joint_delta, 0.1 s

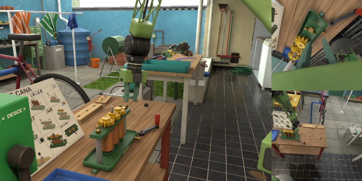R joints -5 42 121 29 19 -7, 738 96 179, 1 16 -99, -27 -95 -15, 33. Torso joints 775. Base. Camera 59 792 524, 65 -70 -29, -73 -68 0

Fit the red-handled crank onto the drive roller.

R527505509597504546500 B500500500
